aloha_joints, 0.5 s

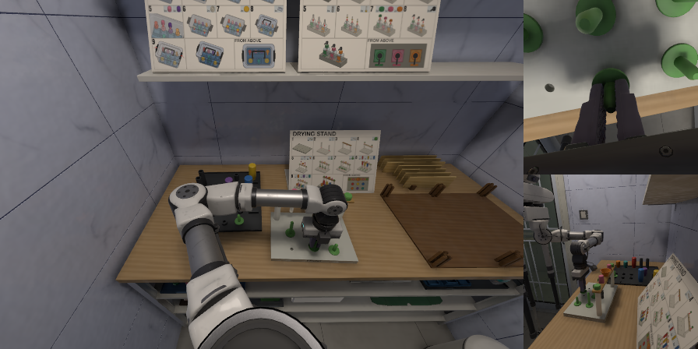R joints -35 85 93 128 96 90 89, 570 -186 66, 0 0 -100, -4 -100 0, 11. Torso joints 642. Base. Camera 255 -1 643, 76 -1 -65, -1 -100 0
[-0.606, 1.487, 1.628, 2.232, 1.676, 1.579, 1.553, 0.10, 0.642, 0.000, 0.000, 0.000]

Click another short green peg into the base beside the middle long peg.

[-0.606, 1.474, 1.659, 2.225, 1.705, 1.562, 1.556, 0.00, 0.642, 0.000, 0.000, 0.000]
